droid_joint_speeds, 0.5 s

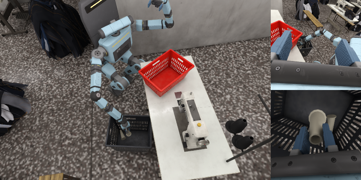R joints 68 52 -122 65 -104 28 58, 602 -585 347, 27 -12 -95, -42 -91 0, 29. L joints 89 35 -14 109 -69 73 17, 398 211 1309, 19 -98 -7, -98 -19 11, 94. Torso joints 16. Camera 1180 -960 2165, -38 39 -84, 79 61 -8

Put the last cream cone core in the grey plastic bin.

[-0.59, -0.47, 0.34, -0.96, 0.66, -0.20, -0.80, 0.71, 0.00, 0.00, 0.00, 0.00, 0.00, 0.00, 0.00, 0.00, 0.000]
